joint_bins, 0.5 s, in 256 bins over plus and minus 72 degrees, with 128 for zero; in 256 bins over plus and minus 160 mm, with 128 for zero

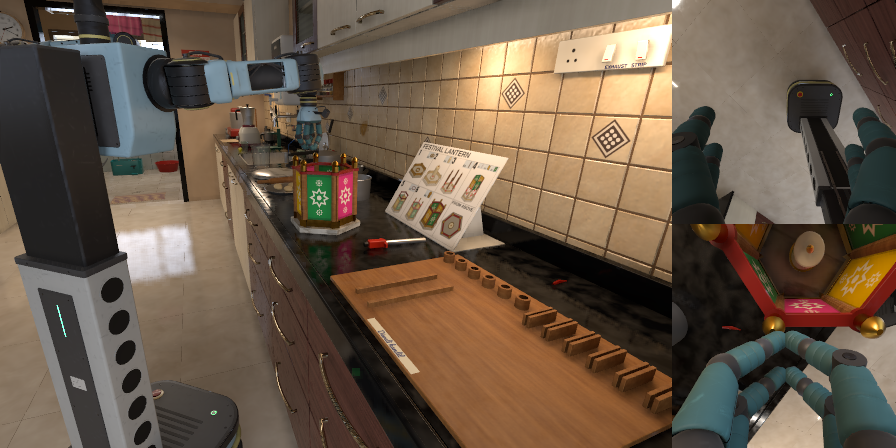R joints 99 44 -99 70 -83 90 46, 577 -300 259, 0 -1 -100, -94 35 -1, 0, tips 19 -5 131, 19 7 131, -19 7 131, -19 -4 132. L joints 127 67 -105 121 112 -99 144, 380 250 359, 0 0 -100, 0 -100 0, 112, tips 19 66 131, 19 -66 131, -19 -66 131, -19 66 131. Torso joints 788. Base. Camera -631 -812 415, 90 30 -32, 32 -95 1

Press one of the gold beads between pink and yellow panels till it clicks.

130 145 129 167 127 128 150 0 128 132 126 128 123 125 128 123 125 128 133 125 128 128 128 127 128 128 128 255 128 128 128 128 128 128 128 128 128 128 128 128 128 128 128 128
